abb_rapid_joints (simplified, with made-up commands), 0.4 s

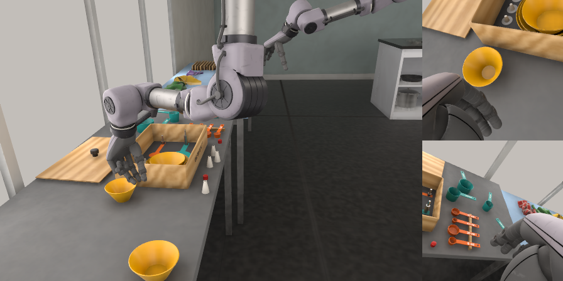R joints -48 61 136 6 -48 57, 311 -368 340, 0 0 -100, 100 0 0, 96, tips 15 -12 123, 26 105 124, 5 106 125, -16 106 122, -40 102 103. L joints -13 10 100 12 -77 1, 303 318 143, -46 -2 -89, -89 3 46, 26, tips 15 -26 125, 22 -67 125, 5 -68 125, -11 -40 66, -27 -38 59. Torso joints 789. Base. Camera -378 770 573, 62 -68 -38, -75 -66 -4
T_ROB_R: MoveAbsJ [-48.3,60.5,135.7,5.6,-48.2,56.7], v10, fine, tool0;
T_ROB_R: g_MoveTo 96.0;
T_ROB_R: Set_thumb [15.0,-12.0,123.1];
T_ROB_R: Set_index [25.9,105.4,124.4];
T_ROB_R: Set_middle [5.0,106.3,125.3];
T_ROB_R: Set_ring [-16.1,106.2,121.7];
T_ROB_R: Set_little [-39.7,102.0,103.2];
T_ROB_L: MoveAbsJ [-13.2,10.0,99.8,11.9,-76.8,0.5], v10, fine, tool0;
T_ROB_L: g_MoveTo 25.9;
T_ROB_L: Set_thumb [15.2,-26.5,124.7];
T_ROB_L: Set_index [22.3,-67.2,125.1];
T_ROB_L: Set_middle [5.0,-67.5,125.3];
T_ROB_L: Set_ring [-11.3,-40.3,66.4];
T_ROB_L: Set_little [-27.1,-37.6,59.3];
Set_torso [788.9];
Set_base [0.0,0.0,0.0];

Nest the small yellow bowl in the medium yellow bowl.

T_ROB_R: MoveAbsJ [-48.5,60.9,135.6,5.2,-47.9,57.3], v300, fine, tool0;
T_ROB_L: MoveAbsJ [-13.1,9.8,99.7,11.6,-76.8,0.5], v400, fine, tool0;
T_ROB_L: g_MoveTo 26.0;
T_ROB_L: Set_thumb [14.9,-27.1,124.3];
T_ROB_L: Set_index [22.2,-67.2,125.0];
T_ROB_L: Set_middle [5.0,-67.7,125.4];
T_ROB_L: Set_ring [-11.3,-40.2,66.7];
T_ROB_L: Set_little [-26.9,-38.1,59.6];
Set_base [-44.6,17.8,10.3];
